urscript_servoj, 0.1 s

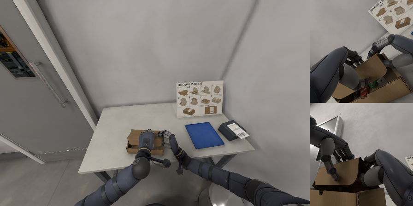R joints 15 35 -61 80 39 59 25, 481 -79 892, 55 83 -6, 38 -18 91, 1, tips 20 42 122, 21 59 125, 5 57 126, -13 57 121, -28 61 109. L joints 16 15 -61 116 -32 -68 56, 463 -35 899, 50 -12 -86, -84 19 -51, 42, tips 15 -17 124, 21 -74 126, 4 -74 125, -13 -72 122, -28 -71 109. Torso joints 735. Base. Camera 124 -9 1458, 77 -11 -63, -14 -99 0
servoj([0.2687, 0.6192, -1.0670, 1.3886, 0.6825, 1.0372, 0.4345]) # right
rq_move(253) # right
set_thumb([0.020, 0.042, 0.122]) # right
set_index([0.021, 0.059, 0.125]) # right
set_middle([0.005, 0.057, 0.126]) # right
set_ring([-0.013, 0.057, 0.121]) # right
set_little([-0.028, 0.061, 0.109]) # right
servoj([0.2724, 0.2619, -1.0616, 2.0236, -0.5606, -1.1818, 0.9848]) # left
rq_move(144) # left
set_thumb([0.015, -0.017, 0.124]) # left
set_index([0.021, -0.074, 0.126]) # left
set_middle([0.004, -0.074, 0.125]) # left
set_ring([-0.013, -0.072, 0.122]) # left
set_little([-0.028, -0.071, 0.109]) # left
set_torso([0.735])
set_base([0.000, 0.000, 0.0000])

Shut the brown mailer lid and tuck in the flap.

servoj([0.2775, 0.6260, -1.0664, 1.3907, 0.6923, 1.0045, 0.4433]) # right
rq_move(254) # right
set_thumb([0.027, 0.070, 0.106]) # right
set_index([0.020, 0.050, 0.122]) # right
set_middle([0.004, 0.049, 0.122]) # right
set_ring([-0.012, 0.055, 0.120]) # right
servoj([0.2849, 0.2548, -1.0553, 1.9996, -0.5414, -1.1753, 0.9830]) # left
rq_move(184) # left
set_thumb([0.016, -0.020, 0.124]) # left
set_index([0.021, -0.071, 0.125]) # left
set_middle([0.004, -0.072, 0.125]) # left
set_ring([-0.012, -0.071, 0.122]) # left
set_little([-0.028, -0.070, 0.109]) # left
set_torso([0.734])
set_base([0.000, 0.000, 0.0004])
